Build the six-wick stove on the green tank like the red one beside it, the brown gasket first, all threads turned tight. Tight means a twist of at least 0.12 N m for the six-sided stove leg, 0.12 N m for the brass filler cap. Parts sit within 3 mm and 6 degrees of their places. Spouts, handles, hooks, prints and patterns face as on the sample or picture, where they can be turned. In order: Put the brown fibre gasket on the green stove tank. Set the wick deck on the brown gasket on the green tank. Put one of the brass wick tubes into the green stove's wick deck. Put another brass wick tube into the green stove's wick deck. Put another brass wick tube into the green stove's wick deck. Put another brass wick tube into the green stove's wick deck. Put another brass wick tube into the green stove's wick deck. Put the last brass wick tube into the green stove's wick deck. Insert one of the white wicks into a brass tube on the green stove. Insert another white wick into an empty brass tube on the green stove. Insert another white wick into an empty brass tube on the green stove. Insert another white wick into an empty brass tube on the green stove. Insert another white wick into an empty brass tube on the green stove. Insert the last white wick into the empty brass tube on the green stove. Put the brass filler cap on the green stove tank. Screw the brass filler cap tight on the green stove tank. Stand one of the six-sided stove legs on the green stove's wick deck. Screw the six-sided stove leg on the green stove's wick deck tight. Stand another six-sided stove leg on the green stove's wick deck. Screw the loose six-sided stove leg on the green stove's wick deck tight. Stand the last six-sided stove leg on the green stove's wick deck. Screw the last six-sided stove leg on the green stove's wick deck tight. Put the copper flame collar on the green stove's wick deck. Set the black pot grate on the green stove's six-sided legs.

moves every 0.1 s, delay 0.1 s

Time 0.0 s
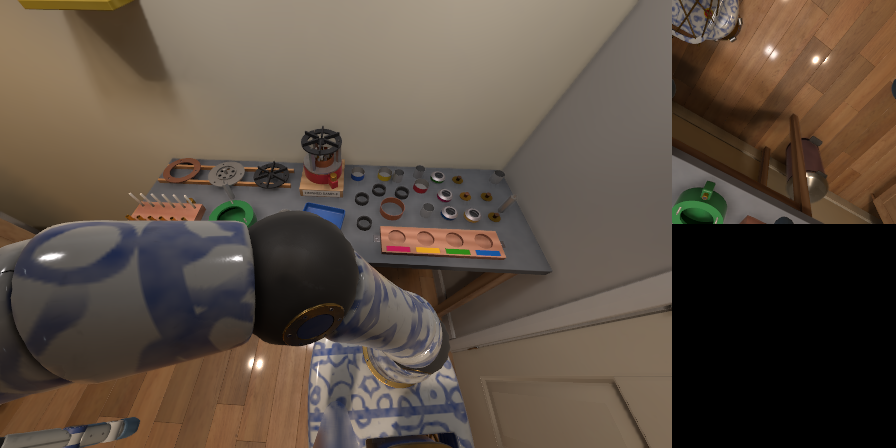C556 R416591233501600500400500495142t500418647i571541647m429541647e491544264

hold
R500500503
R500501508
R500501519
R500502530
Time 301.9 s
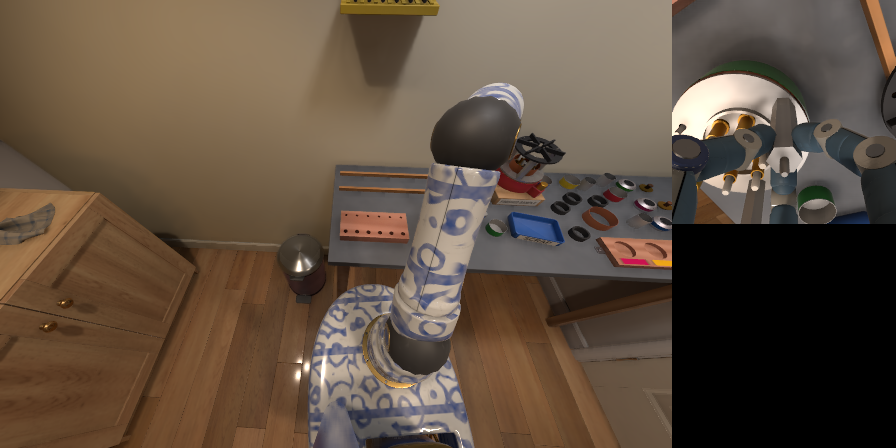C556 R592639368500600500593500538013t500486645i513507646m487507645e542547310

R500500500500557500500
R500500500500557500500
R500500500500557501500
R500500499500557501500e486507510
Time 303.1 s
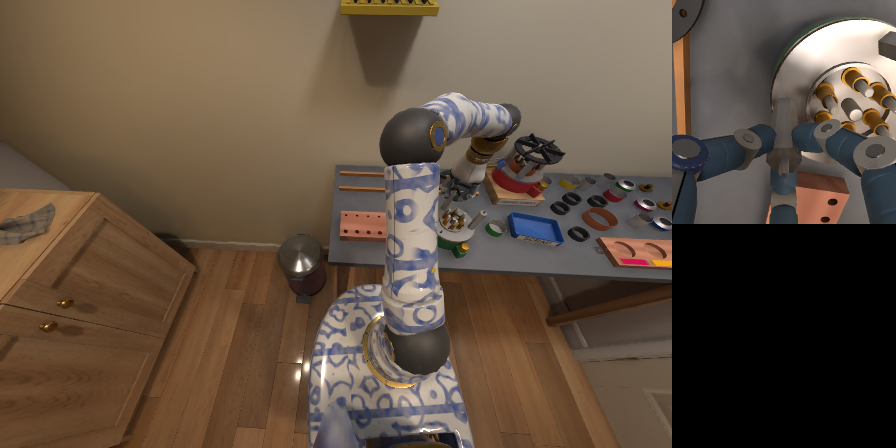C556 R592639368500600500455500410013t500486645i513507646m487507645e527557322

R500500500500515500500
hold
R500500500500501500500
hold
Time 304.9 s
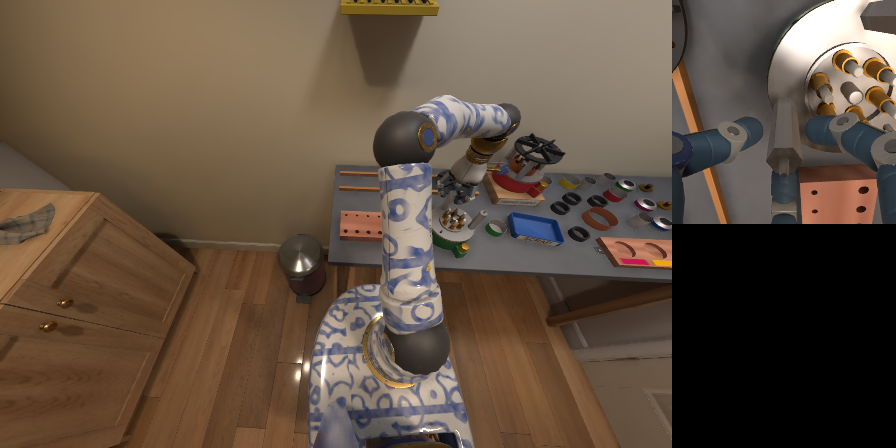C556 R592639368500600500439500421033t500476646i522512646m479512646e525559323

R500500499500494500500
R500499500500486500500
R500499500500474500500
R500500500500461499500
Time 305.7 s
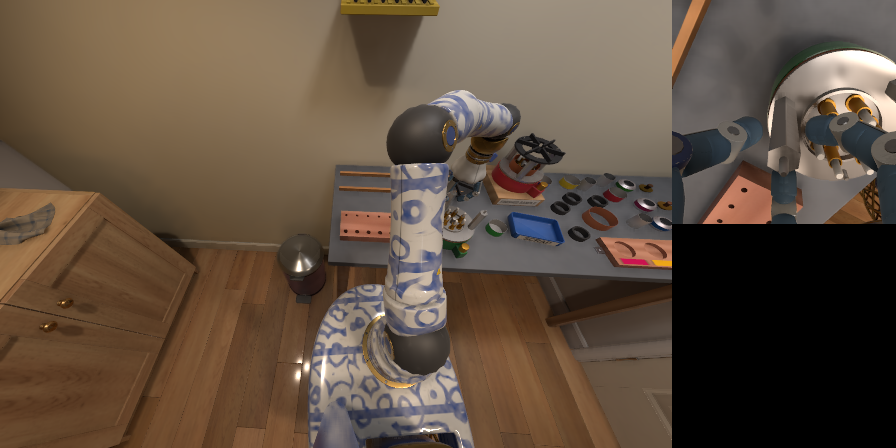C556 R592639368500600500511500401033t500476646i522512646m479512646e530554319

R500500500500443499500
R500500500500444500500
R500499500500444500500
R500499500500443500500
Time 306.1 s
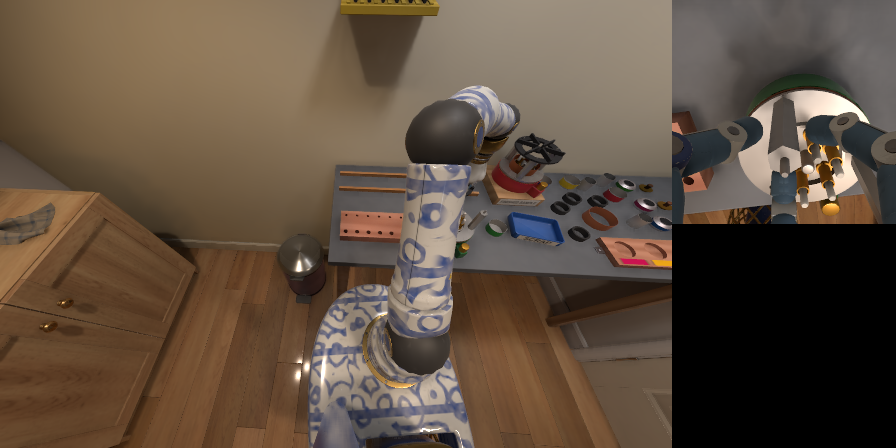C556 R592639368500600500580500441033t500476646i522512646m479512646e536550314

R500500499500443500500
R500500500500444500500e509496493
R500500500500444499500
R500499500500443499500
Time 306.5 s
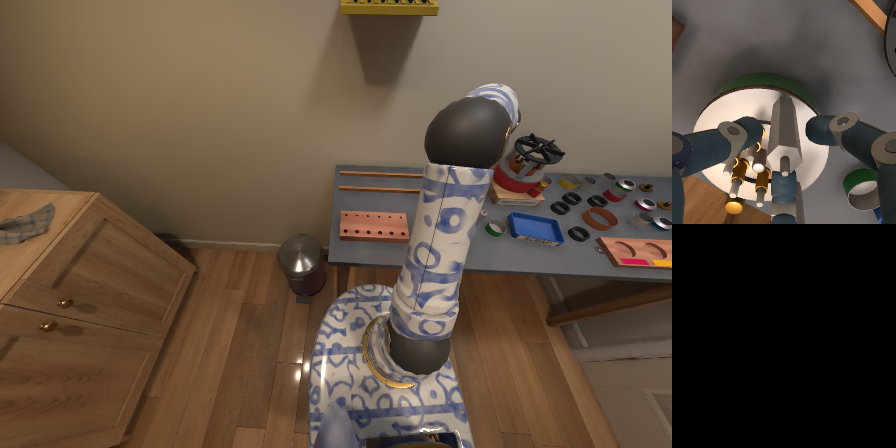C556 R592639368500600500598500519033t500476646i522512646m479512646e540547311

R500499500500443500500
R501500500500444500500
R500500500500444500500
R500499499500444499500
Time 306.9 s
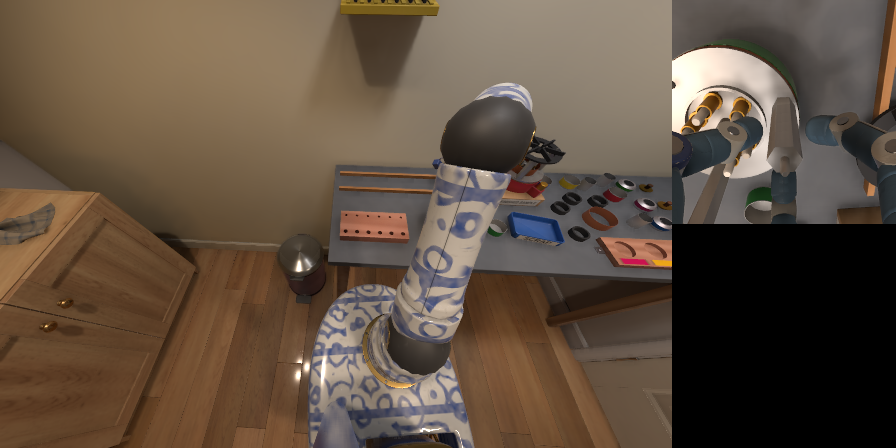C556 R592639368500600500553500585033t500476646i522512646m479512646e545546308

R500500500499443499500
R500500500499443500500
R500500500500444500500
R500499500500444500500
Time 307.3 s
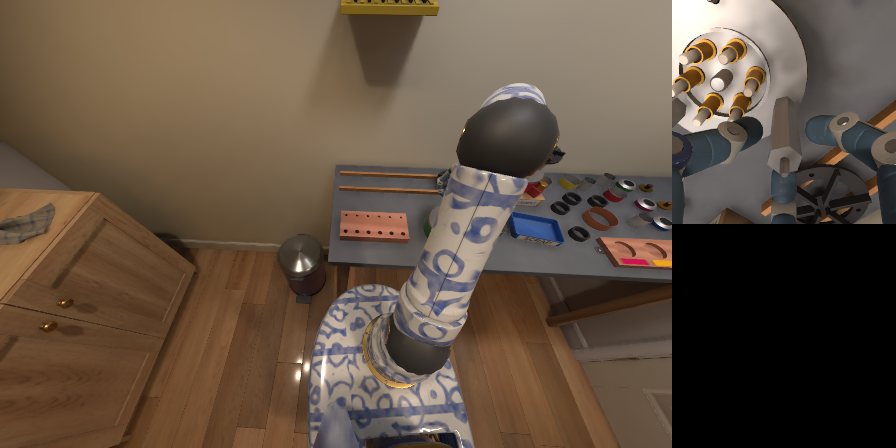C556 R592639368500600500473500596033t500476646i522512646m479512646e549545305

R500499500500443499500
R500500500500448499500t500505500i495498500m504498500
R500500499500455500500t500509500i491495500m508495500
R500500500499466500500t500507497i490495496m510495496
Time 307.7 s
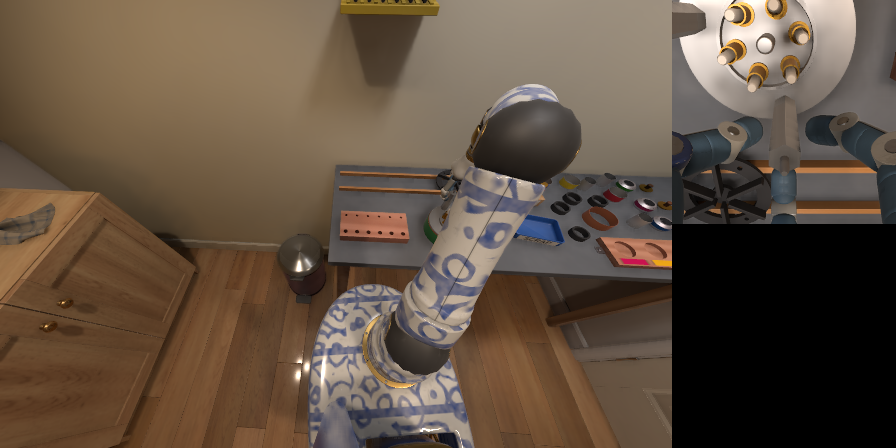C556 R592639368500600500412500548032t500476646i521512646m479512646e553544303

R500500500500480500500t500500501i499500500m501500500
R500500500500490500500t500502501i498499501m499501501
R501499499500496500500t500509497i488493494m512493494
Rt500523487i473484481m527484481
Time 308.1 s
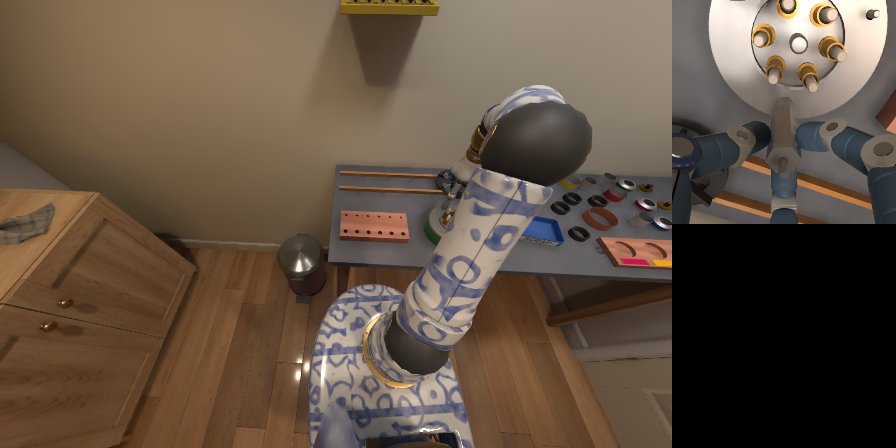C556 R592639368500600500401500515021t500481646i516509646m484509646e554544302

R500500500t500529480i465479468m536479469
Rt500525484i468482474m532481474
Rt500523485i469483475m531482475
Rt500523486i470483476m530482476
Rt500522486m530482477
Ri470483477
R500498500
hold
Rt500521487i471484478m529483478
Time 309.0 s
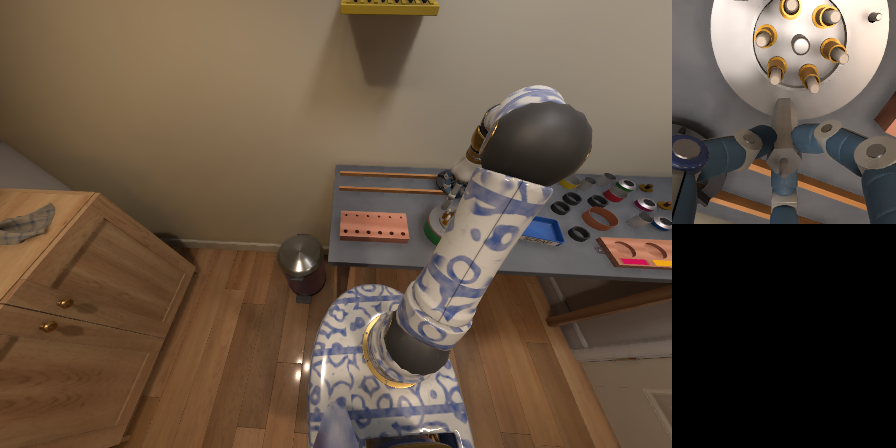C556 R592639368500600500401500514012t500486645i512507645m487508645e554544302

Ri472484478m528484478
Rt500520488i472485479m528484479
Rt500524485i469483474m531482474
R500498500500503500500t500526483i466481470m534480470
R500498500500508500500t500527482i465481469m534480469
R500499500500520500500
R500499499500533500500
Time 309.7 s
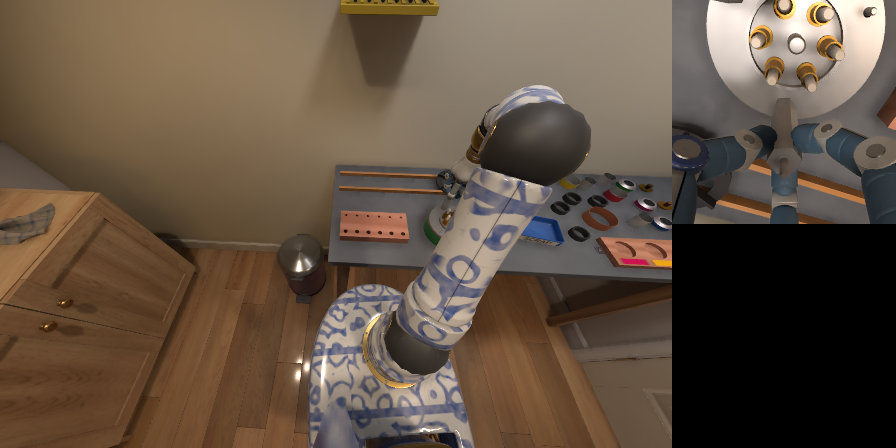C556 R592639368500600500403500523012t500486645i512507645m487508645e554544302

R500500500500546500500e489500506
R500500500500555500500
R500500500500558500500
R501501500500559500500
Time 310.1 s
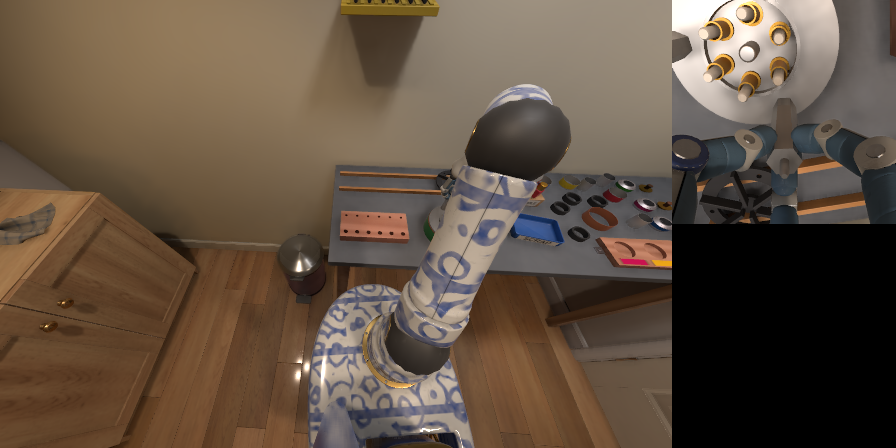C556 R592640368500600500439500579012t500486645i512507645m487508645e551545304

R501501500500560500500
R501501500500560501500
R501501500501560501500
R501501500500557500500
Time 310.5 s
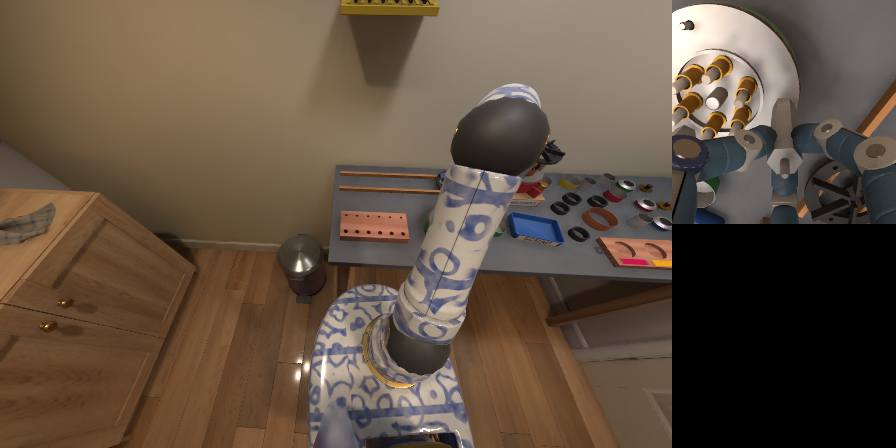C556 R592640368500600500521500598012t500486645i512507645m488508645e547545307

R501501500500547500500
R501501500500536500500
R501501499500530500500
R501501499500529500500
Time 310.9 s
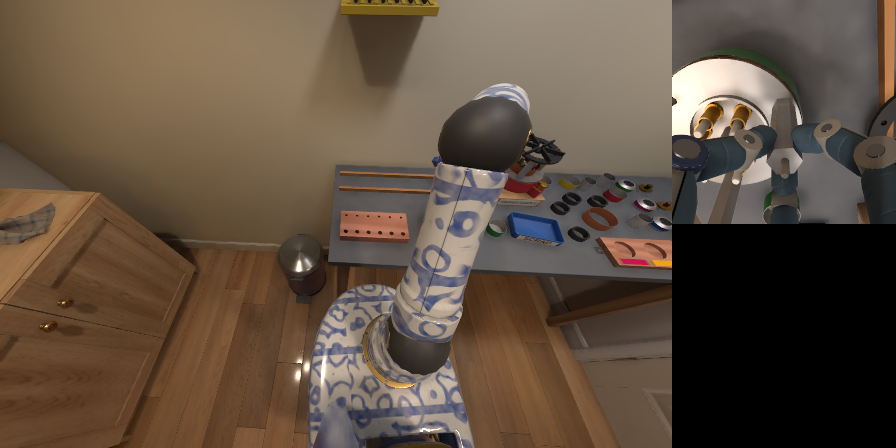C556 R592640368500600500576500565012t500486645i512507645m488508645e544546309

R501501499500529500500
R501501499500529500500e492504506
R501501499500528500500
R501500499500528500500
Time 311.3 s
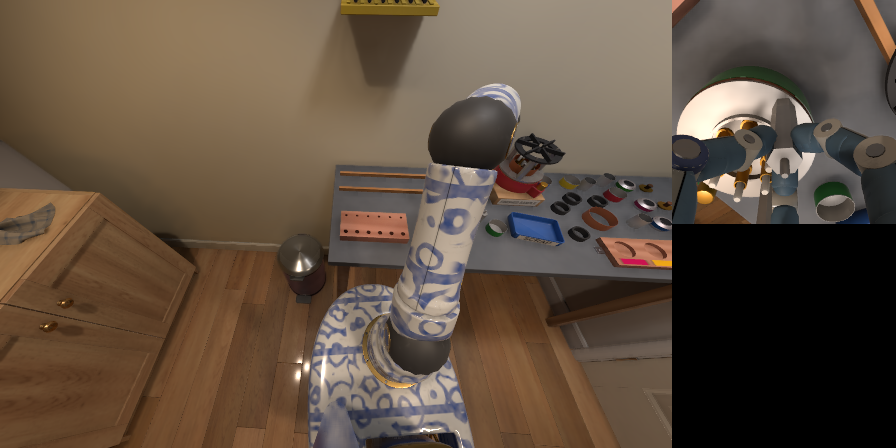C556 R592640368501600500596499529012t500486645i513506645m488508645e541547310

R501501499500529501500
R501501499500529501500
R501501500500529500500i463483468m533479470
R501501500500529500500
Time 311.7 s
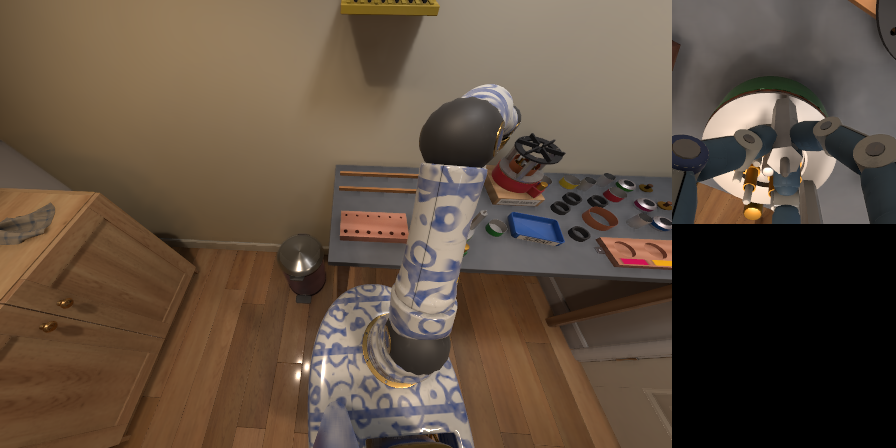C556 R592640368500600500599500487012t500486645i514505645m489509644e539548312

R501501500500529500500
R501501500500527500500i462485468m531477470
R501501500500521500500
R501500500500515500500
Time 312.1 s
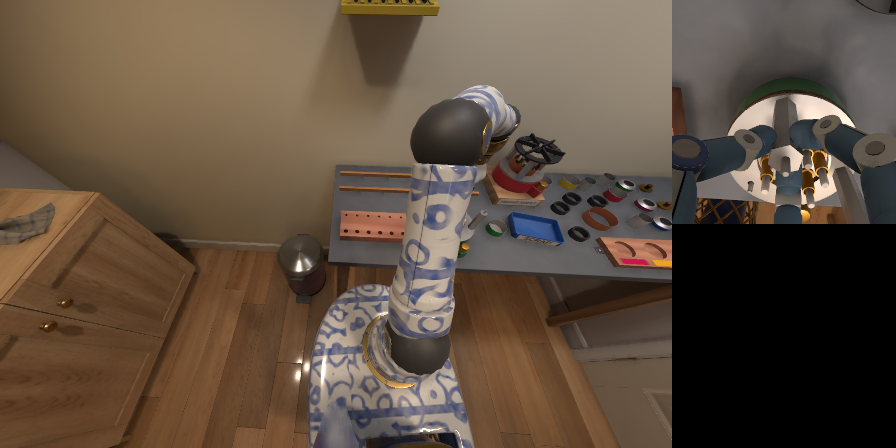C556 R592640368500600501587500450012t500486645i514504645m490510644e537549314

R501500500500498500500
Rt501526483i461487468m529475471
hold
hold
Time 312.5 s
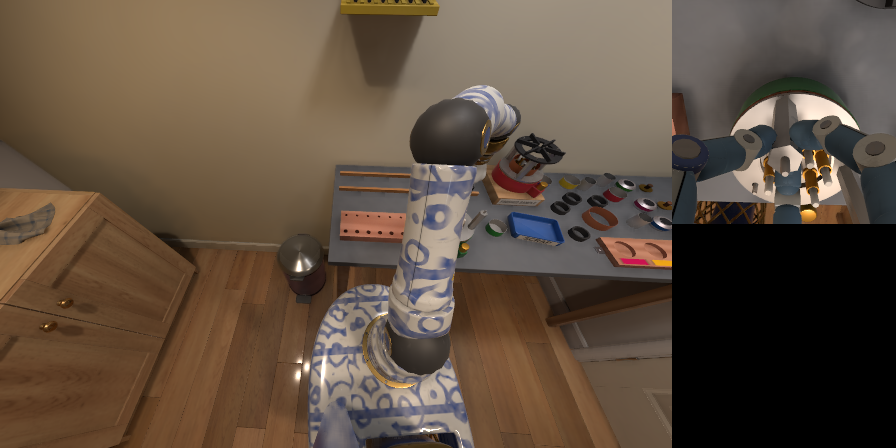C556 R592639368500600501586500449012t500486645i514505645m490509644e536549314

Rt501527483i461487468m530475471
Rt501522487i467487475m526481478
Rt500509496i486495493m511491494
Rt500499500i500500501m500500501
Rt500499500i501501500m499500500
Rt500499499m499501499
Rt500499499i501501499m498501499
hold
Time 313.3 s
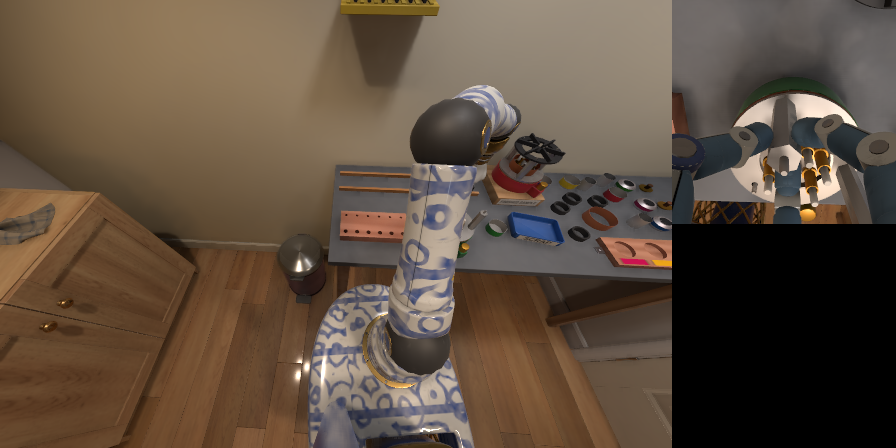C556 R592639368500600501586500449017t500483645i516505646m488510645e536549314

Ri501501500
hold
R500497500
R500492500
R500485500
R500479500
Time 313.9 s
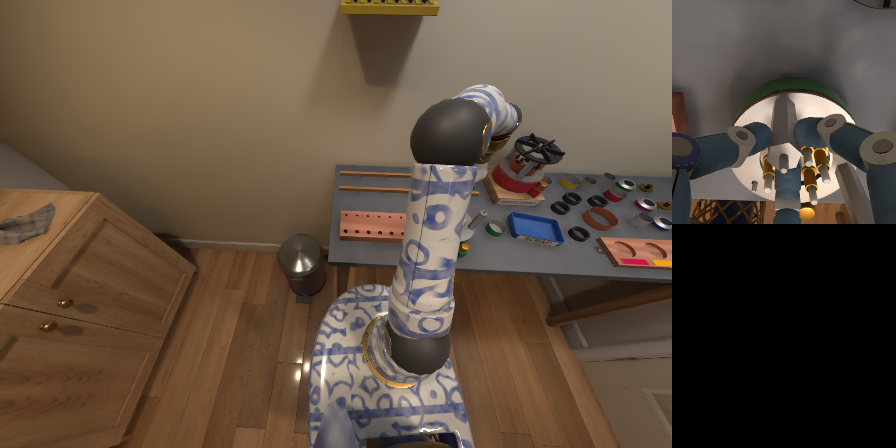C556 R592638368500600501586500449019t500482645i517506645m486511645e536549313

R500475500
R500475500t500499501i501502501m498500501
R500481500t500497501i501503501m497500501
R500487500i501504501m496500502
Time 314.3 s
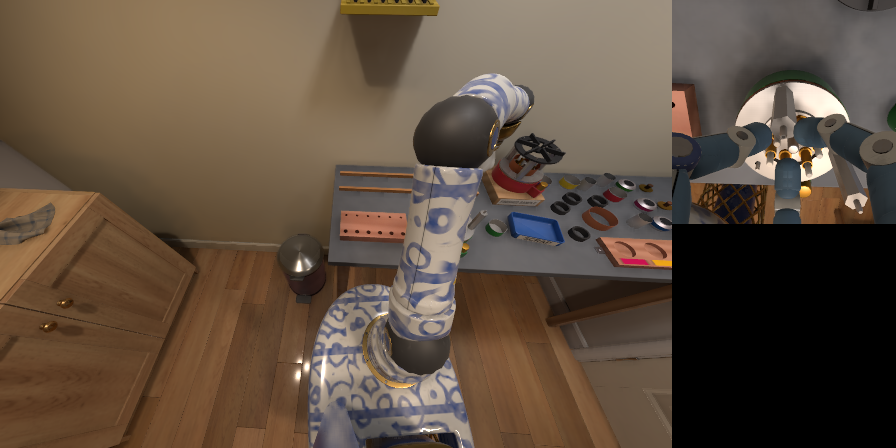C556 R592629368500600501586500449020t500482645i517506645m486511645e536547310

Rt500497501
R500498500
Ri501501500m498500500
hold
Rm499500500
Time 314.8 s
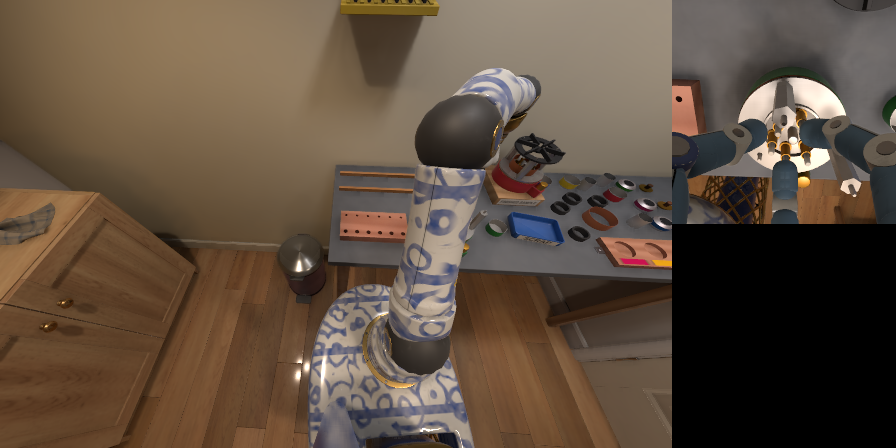C556 R592625368500600501586500449026t500479646i518510646m482511646e536546310

hold
hold
R500501500
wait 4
B500497500
B499494500
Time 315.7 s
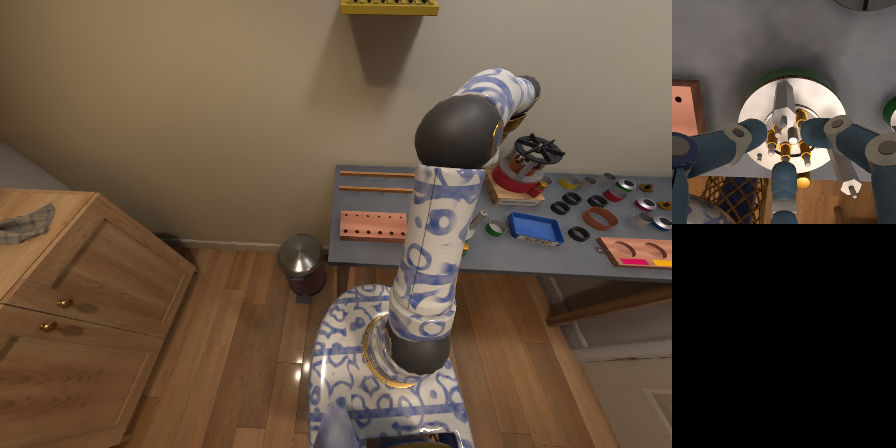C556 R592626368500600501586500449027t500479646i519511646m481511647e536546310

B499490500
B498486500
B498483500
B498480500
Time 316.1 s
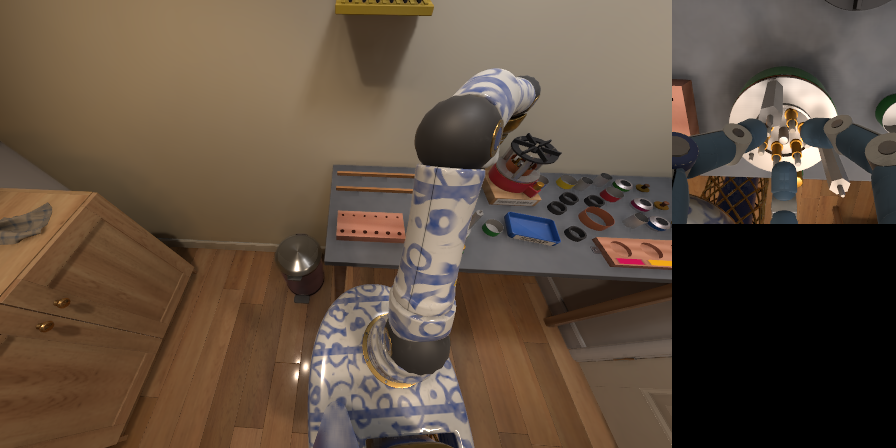C556 R592625368500600501586500449027t500479646i519511646m481511647e537546310

B498476500
B497473500
B496470500
B496467500
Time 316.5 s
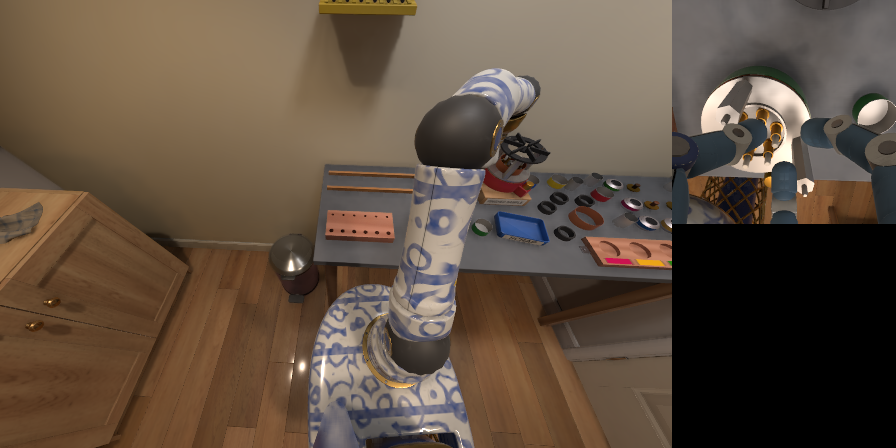C556 R592626368500600501586500449027t500479646i519511646m481511647e536546310

B496464500
B496461500
B495458500
B495456500
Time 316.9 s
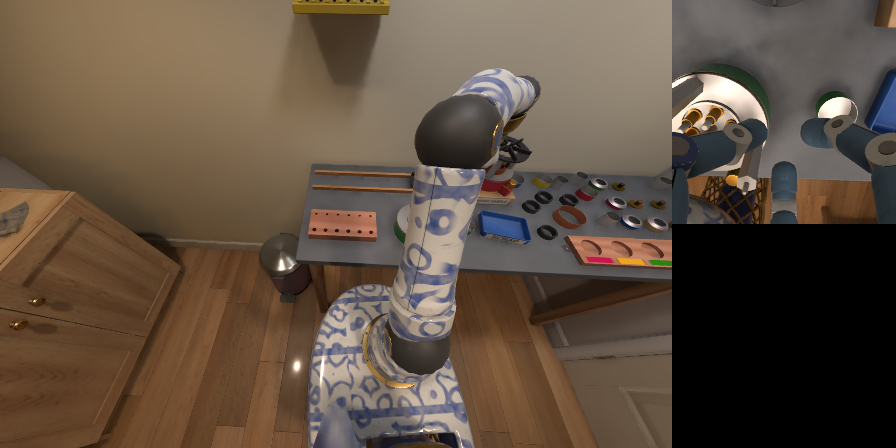C556 R592626368500600501586500449027t500479646i519511646m481511647e536546310

B495453499
B495451499
R500500500 B494449500
B494448500
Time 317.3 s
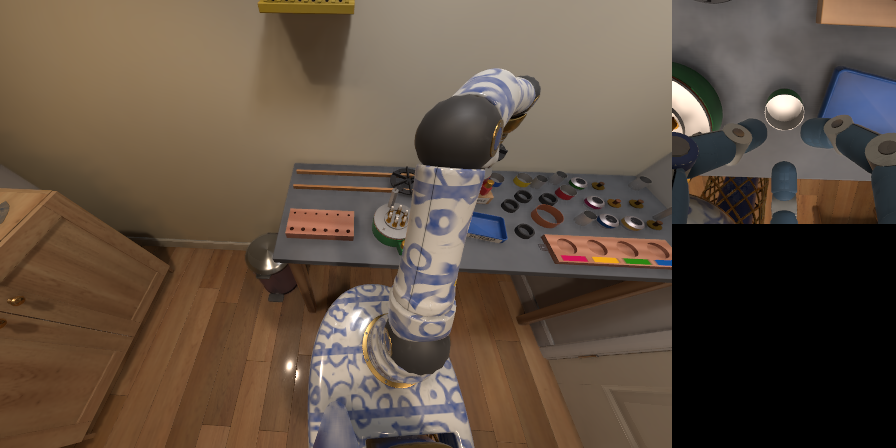C556 R592626368500600501586500449027t500479646i519511646m481511647e536546310

B494446500
B494445500
B494443500
B493442500
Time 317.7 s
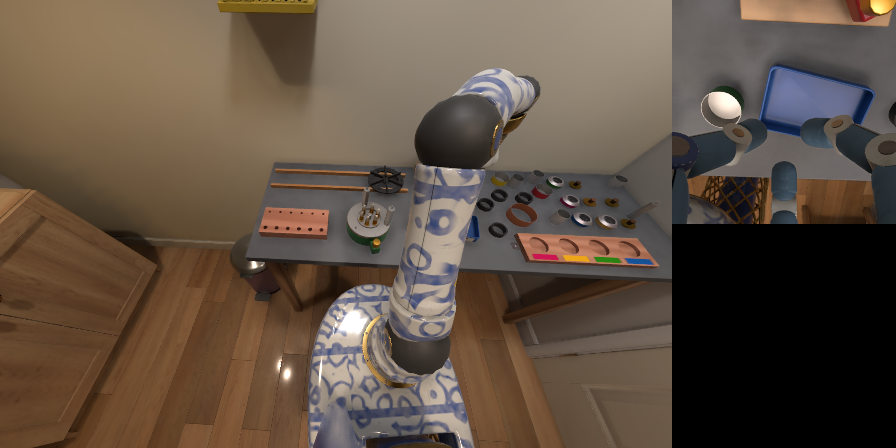C556 R592626368500600501586500449027t500479646i519511646m481511647e536546309

B493442500
B493441500
B494440499
B493440499
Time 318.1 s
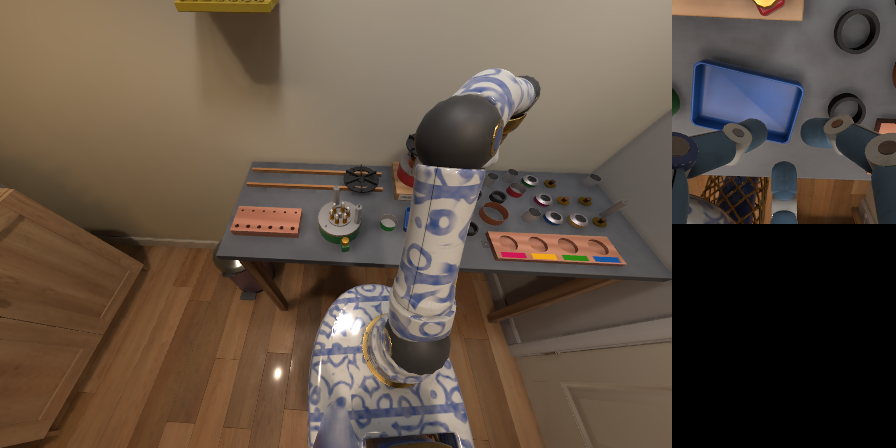C556 R592625368500600501586500449027t500479646i519511646m481511647e536546310

B493440500
B493441500
B494441500
B494442500
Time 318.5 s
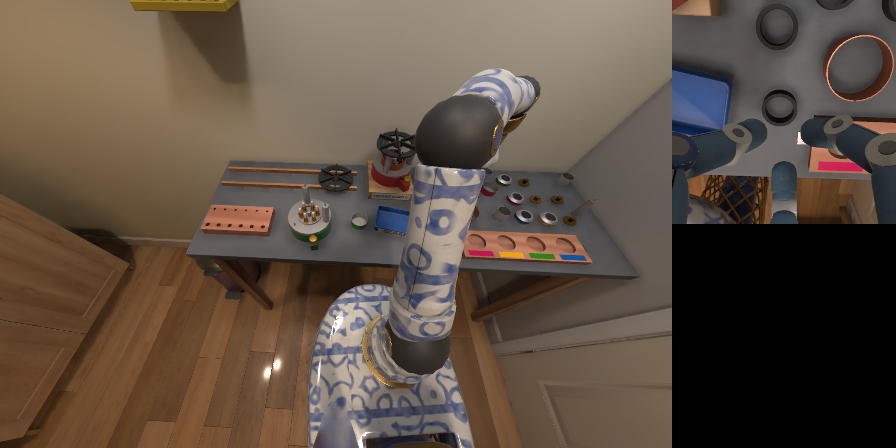C556 R592625368500600501586500449027t500479646i519511646m481511647e536546310

B494442500
B494444500
B494445500
B494446500
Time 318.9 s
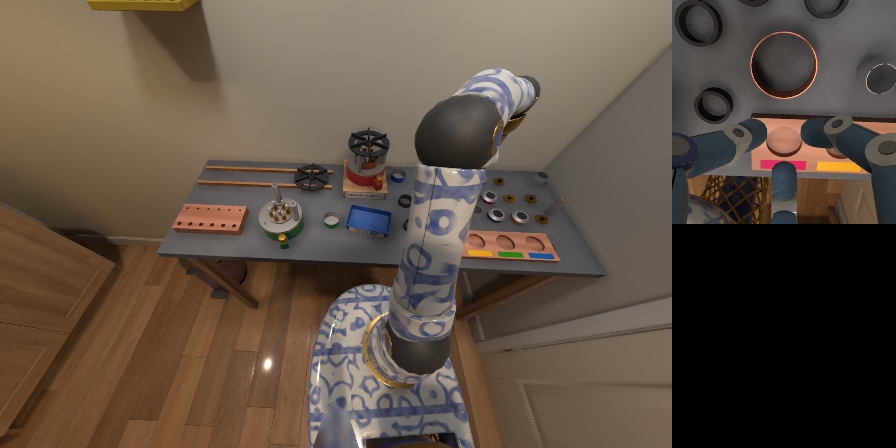C556 R592626368500600501586500449027t500479646i519511646m481511647e536546310

B494448499
B494450499
B494452500
B495455500
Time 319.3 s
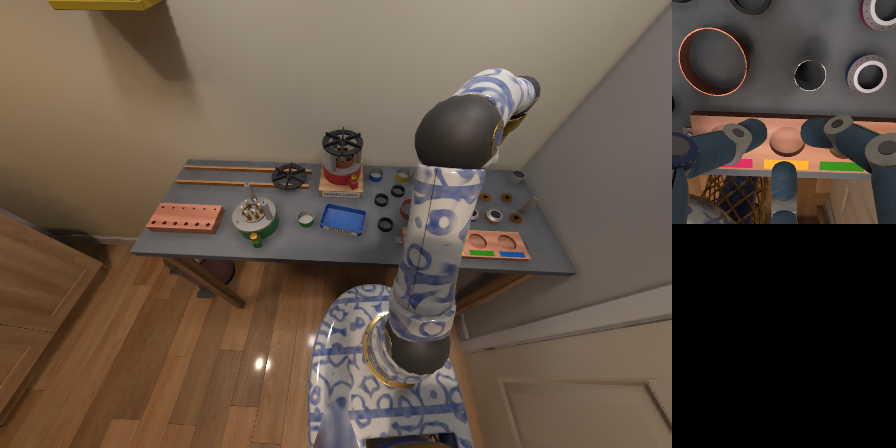C556 R592626368500600501586500449027t500479646i519511646m481511647e536546310

B495457500
B496460500
B496462500
B496465500
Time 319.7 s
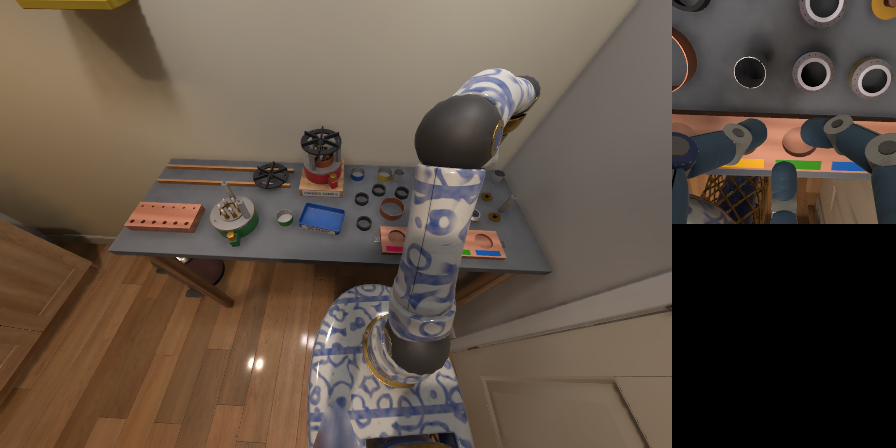C556 R592626368500600501586500449027t500479646i519511646m481511647e536546310

B496468500
B497471500
B497474500
B497478500
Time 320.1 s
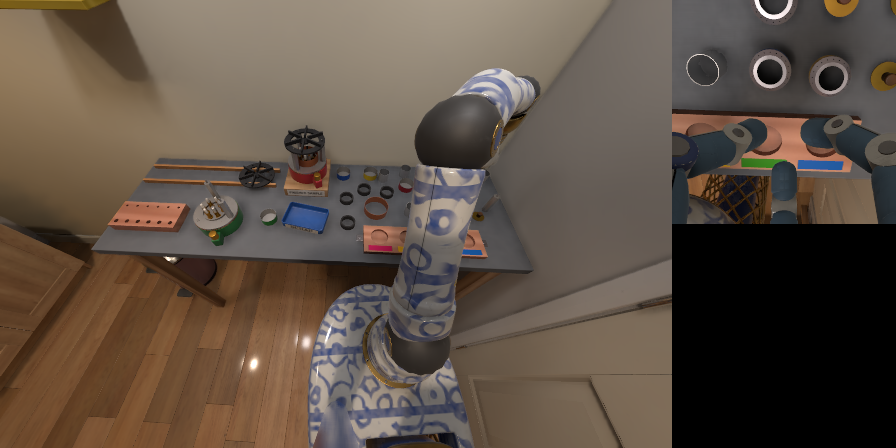C556 R592626368500600501586500449027t500479646i519511646m481511647e536546310

B498481500
B499485500
B499488500
B499492500
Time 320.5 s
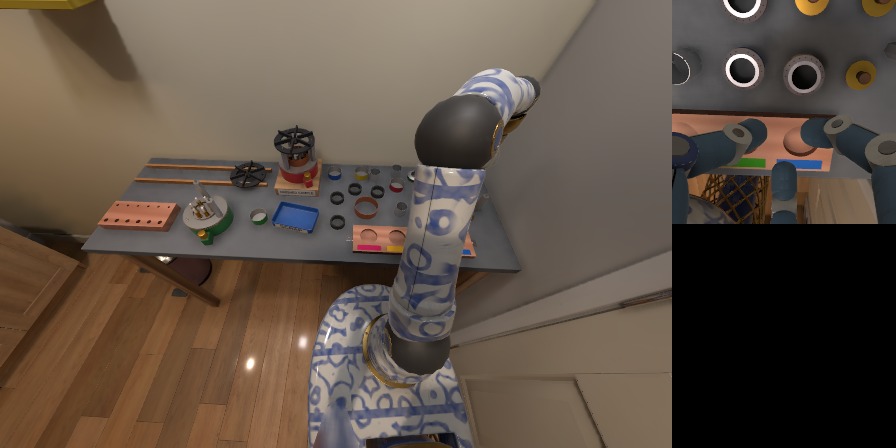C556 R592626368500600501586500449027t500479646i519511646m481511647e536546310

B499495500
hold
hold
hold
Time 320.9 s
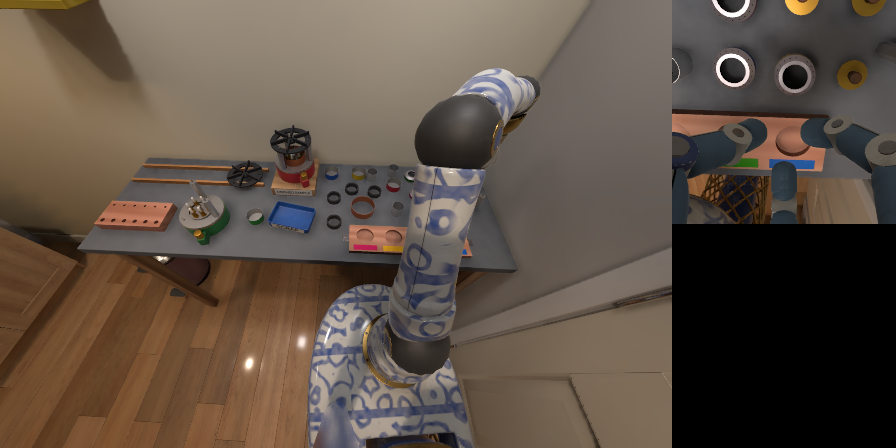C556 R592626368500600501586500449027t500479646i519511646m481511647e536546310

R502497501500498500500
R506495501500494500500
R514497503500486500500
R522502506500478500500t500498500i502501500m498501500
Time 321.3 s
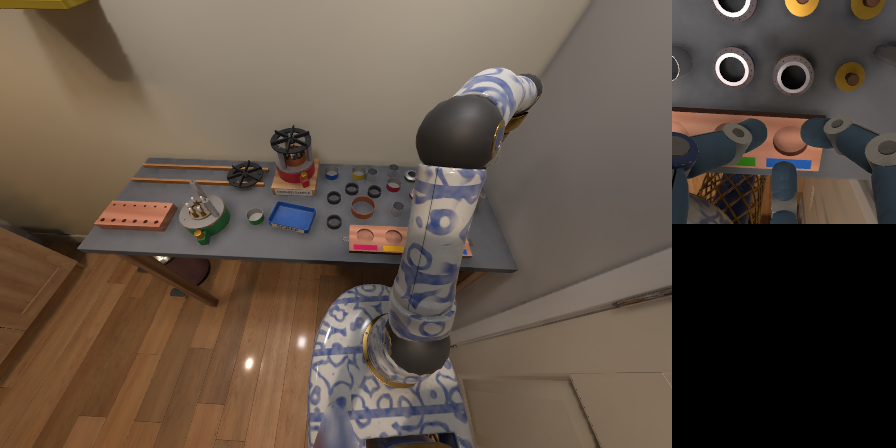C556 R593624368500600501588500452027t500479646i519511646m481511647e537546310

R530508509500471500500
R535513509500466499500
R537516509500463499500
R537518510500463499500
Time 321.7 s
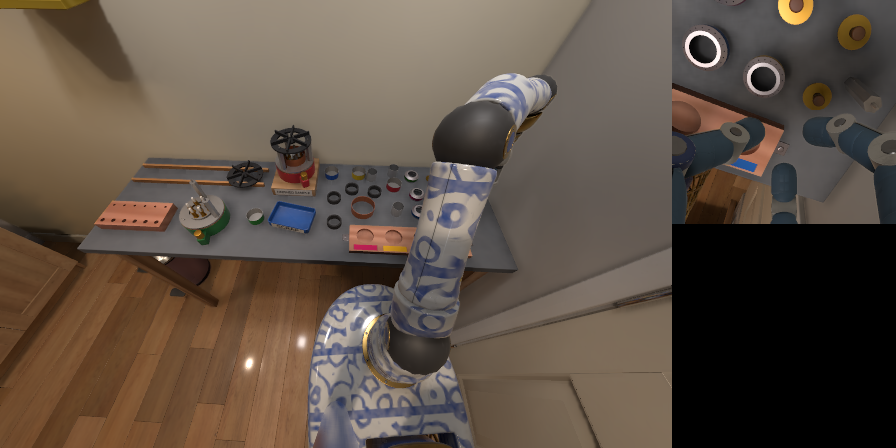C556 R604627371500600500600500490030t500477646i520511646m480512647e546551315

R536520510500463500500
R535521510500465500500
R530521508501470499500
R523520506501477499500
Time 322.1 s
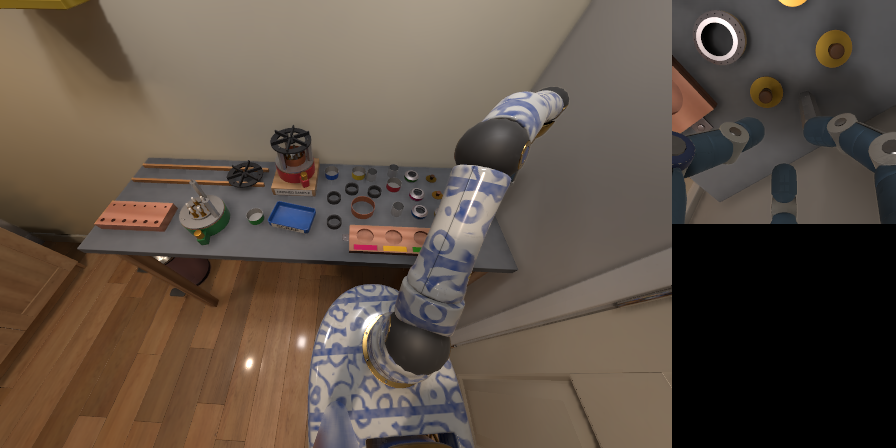C556 R619636376499600499591501542031t500477646i520512646m479512647e560561321

R513515504501485500500
R506511502500493500500
R502505501
R500502500
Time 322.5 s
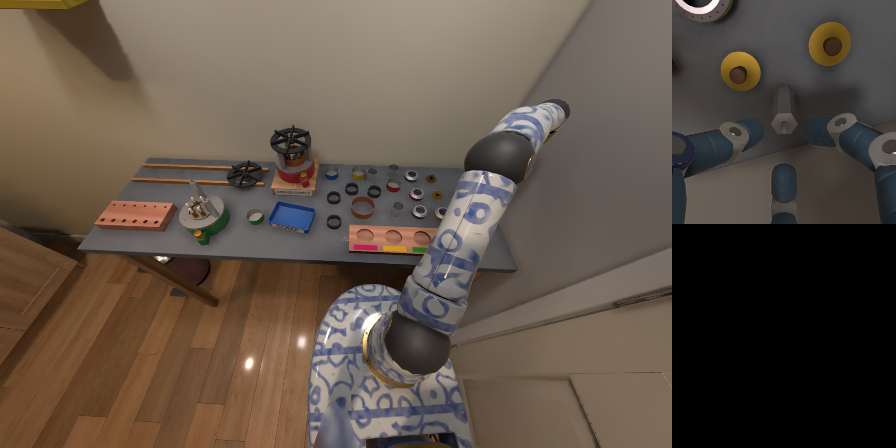C556 R626643377499600500578501563031t500477646i520512646m479512647e567567323

hold
hold
R499504500501498500500
R499510499501497499500
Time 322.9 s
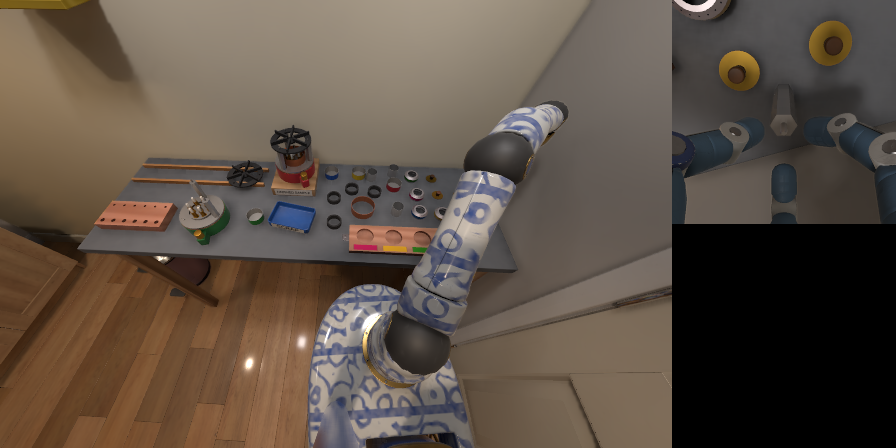C556 R626643377500600500578500563031t500477646i520512646m479512647e567567323

R499516499
R499519500
R500518501
R501514500
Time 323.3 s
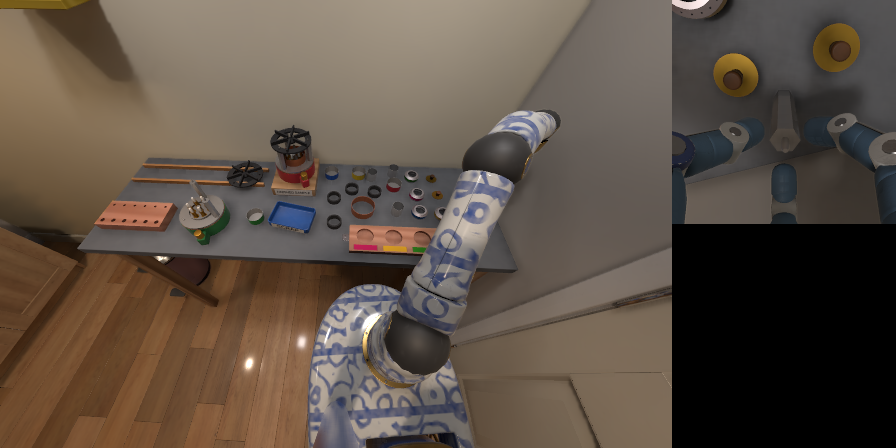C556 R626649377501600500576499565031t500477646i520512646m479512647e567568323

R500507500
hold
hold
Rt500502500i498499500m502499500
